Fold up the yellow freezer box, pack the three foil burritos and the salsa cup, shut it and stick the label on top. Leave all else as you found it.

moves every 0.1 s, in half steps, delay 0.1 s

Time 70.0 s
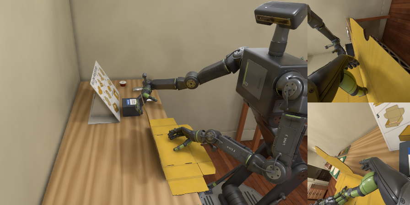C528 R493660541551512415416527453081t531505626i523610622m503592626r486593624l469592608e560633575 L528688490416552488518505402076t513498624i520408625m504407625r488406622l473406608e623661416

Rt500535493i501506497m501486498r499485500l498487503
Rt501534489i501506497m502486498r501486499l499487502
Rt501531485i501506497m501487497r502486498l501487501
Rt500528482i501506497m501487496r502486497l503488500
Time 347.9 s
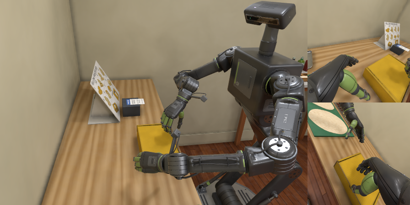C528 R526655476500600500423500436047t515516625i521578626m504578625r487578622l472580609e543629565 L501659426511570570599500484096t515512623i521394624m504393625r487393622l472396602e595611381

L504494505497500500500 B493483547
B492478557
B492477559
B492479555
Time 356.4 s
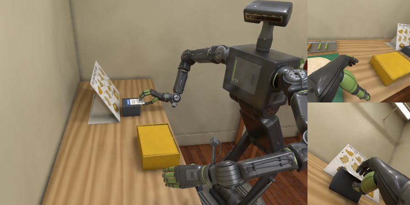C528 R483672579413547486453412493027t515525624i521568625m504567625r487566622l472569609e561613628 L527659411493571570599500510096t515512623i521394624m504393625r487393622l472396602e628610390

Rt500504500i500495500m500495500r500494500l500495500
Rt500504500i500495500m500495500r500494500l500495500
Rt500504500i500495500m500495500r500494500l500495500
Rt499504500i500495500m500495500r500494500l500495500
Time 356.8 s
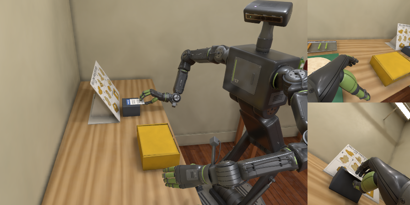C528 R483672579413547486453412493016t516530624i521561625m504560626r487559622l472562609e561613628 L527659411493571570599500510096t515512623i521394624m504393625r487393622l472396602e628610390

Rt499504500i500495500m500494500r500494500l500495500
Rt500504500i500495500m500494500r500494500l500495500
Rt500505500i500494500m500494500l500495500
Rt500505500i500494500m500499499r500498499l500495500
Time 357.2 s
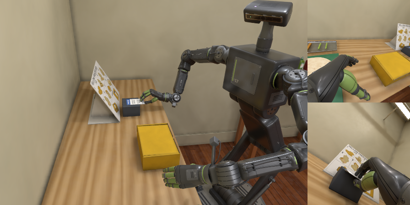C528 R483672579413547486453412493005t515535624i521555626m504554626r487552622l472556609e561613628 L527658411493571570599500510096t515512623i521394624m504393625r487393622l472396602e628610390

Rt500505500m500500499
Rt500505500i500499499
Rt500504498i499496498m500497499l500496500
Rt501508497i499493497m500496499
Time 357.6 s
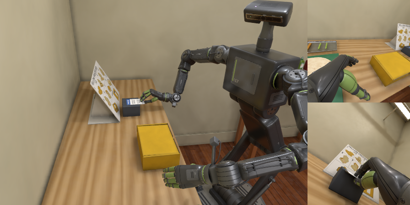C528 R483672579413547486453412492002t515538625i521554626m504555625r487552622l472552609e561613628 L528658411493571570599500510096t515512623i521394624m504393625r487393622l472396602e628610390

Rt501510496i499490497m500495499r501498499
hold
Rm500495498
Rr500499500
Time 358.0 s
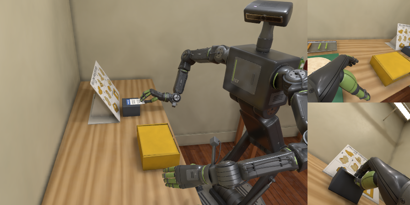C528 R483672579413547486454412492000t515539624i521553626m504553626r488551621l472549609e561613628 L528659410493571570599500510096t515512623i521394624m504393625r487393622l472396602e628610390

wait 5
R503500500
R510494502
R518486503
R525482502
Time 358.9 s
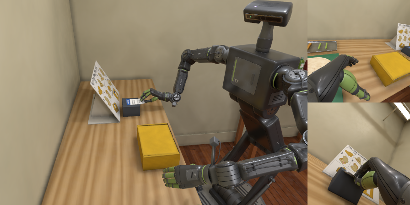C528 R484671579413547486454412493000t515539624i521552626m504552625r488551622l472549609e561611629 L527659410493571570599500511096t515512623i521394624m504393625r487393622l472396602e628610390

R532476504
R528470505500500494500
R527468504501500492500
R527464504502500487500
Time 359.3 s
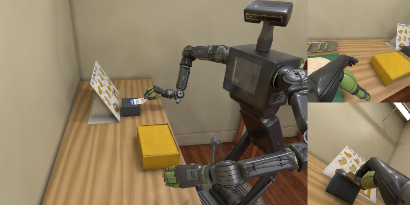C528 R490665580415550487450414492000t515540624i521551626m504552625r488551621l472549609e563604632 L528658411493571570599500510096t515512623i521394624m504393625r487393622l472396602e628610390

R527458504503498485500
R524446503501498486500
R518436500501500489500
R509428492
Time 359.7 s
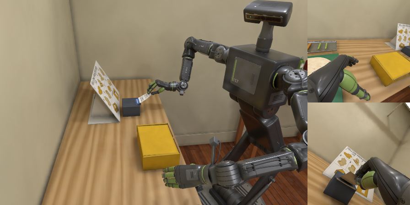C528 R495654580421560487441420491000t515540624i521551626m504552625r488551621l472549609e566589636 L527658411493571570599500510096t515512623i521394624m504393625r487393622l472396602e628610390

R501426483
R500440460500500503500
R502460438
R508482417t500508497m501496498
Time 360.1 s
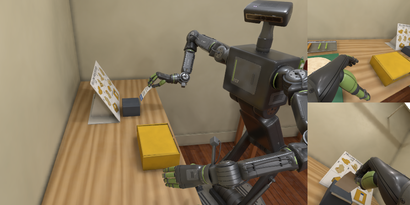C528 R496642572421559487441420491000t515540624i521551626m504552625r488551621l472549609e567585636 L528658410493571570599500510096t515512623i521394624m504393625r487393622l472396602e628610390

R512494403500498503500
R515500398
R515502398
R515502398
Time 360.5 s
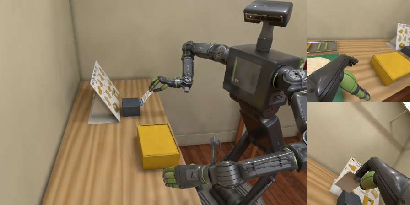C528 R498642550420559487442419490000t515540623i521551626m505551625r488551621l472549609e560606630 L527659411493571570599500510096t515512623i521394624m504393625r487393622l472396602e628610390

R514502396e454600434
R514502396
R514500399
R514500399
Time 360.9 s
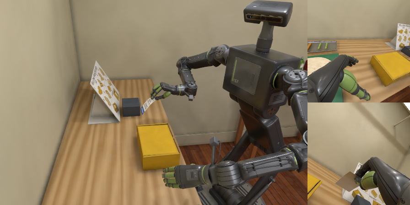C528 R501643527420559487442419490000t515540623i521551626m505551625r488551621l472549609e551627613 L527659410493571570599500510096t515512623i521394624m504393625r487393622l472396602e628610390

R515502398e470570397
R515502398e475558393
R514502399e483548394
R514502399e489538394
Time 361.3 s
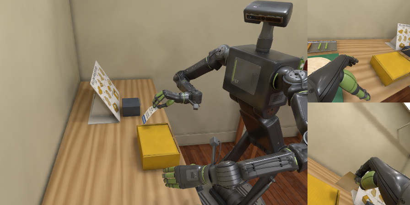C528 R504644504420559487442419490000t515540623i521551626m505551625r488551621l472549609e546641589 L528658410493571570599500510096t515512623i521394624m504393625r487393622l472396602e628610390

R515502401e493530396
R516504410498498504500e499524406
R515506425496498508500e505518422
R513512450496500517500e509514448
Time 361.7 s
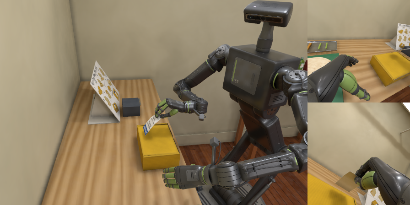C528 R507645483418556486445417491000t515540623i521551626m505551625r488551621l472549609e546647568 L528659410493571570599500510096t515512623i521394624m504393625r487393622l472396602e628611390

R511516473495500522500
R508512491497498515500
R503502500
R500498503500500500500
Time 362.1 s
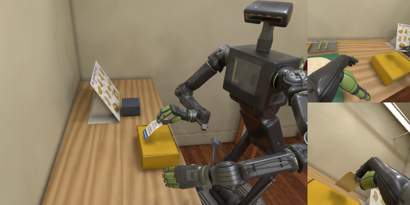C528 R509647479413547485454412492000t515540623i521551626m505551625r488551621l472549609e547648565 L528659410493571570599500510096t515512623i521394624m504393625r487393622l472396602e628610390

hold
hold
hold
R503498503
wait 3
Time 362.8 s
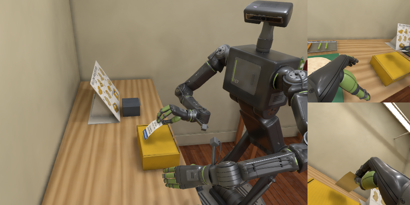C528 R509647479413547485454412492000t515540623i521551626m505551625r488551621l472549609e547648564 L528659410493571570599500510096t515512623i521394624m504393625r487393622l472396602e628611390

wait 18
Rt499508498m500496498
hold
hold
hold
hold
hold
hold
hold
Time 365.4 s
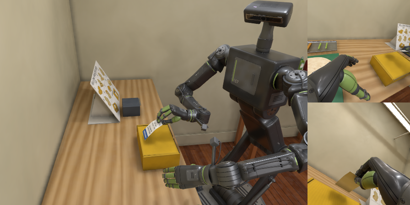C528 R509647479413547485454412492000t515540624i521551626m504551625r488551621l472549609e547648564 L528659410493571570599500510096t515512623i521394624m504393625r487393622l472396602e628611390

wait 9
R503514503
R503530503
R505534503500500497500
R508530504500500494500
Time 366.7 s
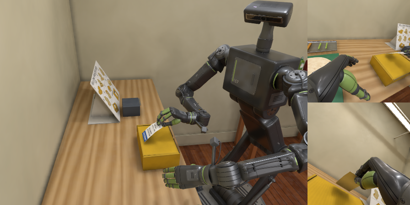C528 R509652479413548486453412492000t515540624i521551626m504551625r488551621l472549609e549650565 L528659410493571570599500510096t515512623i521394624m504393625r487393622l472396602e628611390

R514526504501500492500
R517526504502500487500
R517524504503500485500
R515524505501500483500e504502502
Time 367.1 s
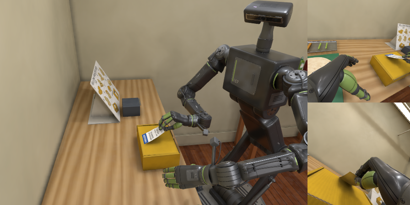C528 R512658480417554486447416491000t515540624i521551626m504551625r488551621l472549609e551652565 L528659410493571570599500510096t515512623i521394624m504393625r487393622l472396602e628611390

R515522505503500482500
R512520505503500482500
R511522504502500480500
R508520504503500482500
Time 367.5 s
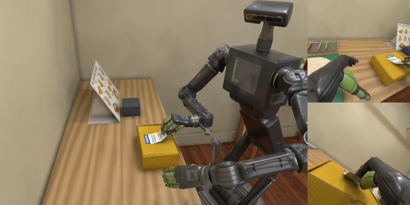C528 R515664480425565487436424489000t515540624i521551626m504551625r488551621l472549609e553653565 L528659410493571570599500510096t515512623i521394624m504393625r487393622l472396602e628610390

R505510503502500487500
hold
hold
hold
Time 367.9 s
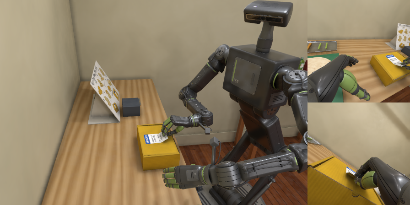C528 R516666480431571488430430488000t515539624i521551626m504551625r488551621l472549609e554653566 L528659410493571570599500510096t515512623i521394624m504393625r487393622l472396602e628610390

R503498503
hold
hold
Rt500505498i500496499m500498499
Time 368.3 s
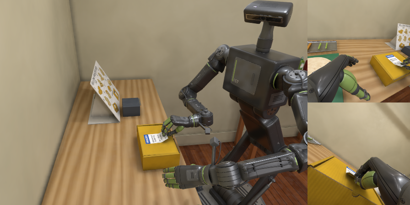C528 R516667480430571488430429488000t515539624i521551626m504551625r488551621l472549609e554654566 L528659410493571570599500510096t515512623i521394624m504393625r487393622l472396602e628610390

Rt500501500i500499500m500499500
Rt500498500i500502500m500502500r500502500l500502500
Rt500496500i500505500m500504500r500505500l500504500
Rt500491500i500514501m500511500r500511500l500511500
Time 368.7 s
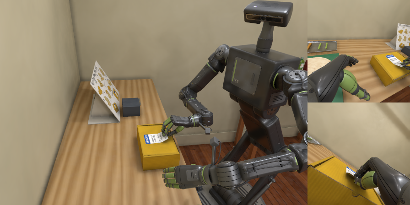C528 R516667481431571488430430488001t515537624i521553626m504553625r488553621l472551609e554654566 L528659410493571570599500510096t515512623i521394624m504393625r487393622l472396602e628610390

Rt500488499i500513499m500512500r500508500l500514500
Rt500488499i500508499r500509500l500510500
Rt500490499l500508500
hold
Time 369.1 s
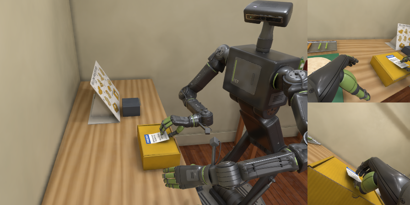C528 R516666480430571488430429488021t515529623i521565625m504564625r488563621l472564609e554653566 L528659410493571570599500510096t515512623i521394624m504393625r487393622l472396602e628610390

Rt500493501
Rt500493502
hold
Rt500494502
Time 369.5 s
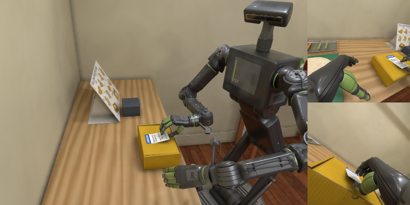C528 R516666481430571488430429488023t515527623i521565625m504565625r488565621l472567609e554653565 L528659410493571570599500510096t515512623i521394624m504393625r487393622l472396602e628610390

Rt500494502
hold
hold
Rt500493502
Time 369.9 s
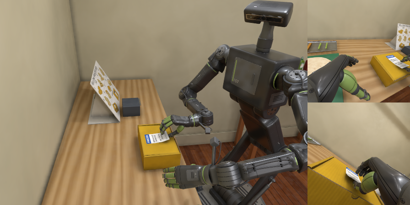C528 R516666481430571488430429488022t515527624i521565625m504565625r488565621l472567609e554653565 L528659410493571570599500510096t515512623i521394624m504393625r487393622l472396602e628610390

hold
hold
hold
hold
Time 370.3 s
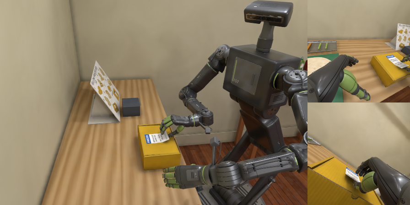C528 R516666481430571488430429488022t515528625i521565625m504565625r488565621l472567609e554653565 L528659410493571570599500510096t515512623i521394624m504393625r487393622l472396602e628610390

hold
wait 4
R508502504
R525498508
R536492509500500497500
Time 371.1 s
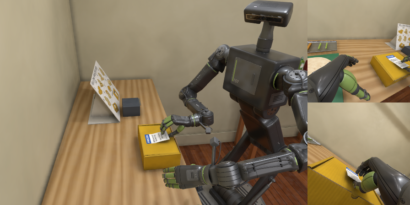C528 R518666481430571488430429488023t516527625i521565625m504565625r488565621l472567609e554654566 L527659410493571570599500510096t515512623i521394624m504393625r487393622l472396602e628610390

R532480507501500492500
R517470504503500485500t499495500e492494491
R498464501505498475500t500504499e483488486
R486466499504496468500t500507499e480486486
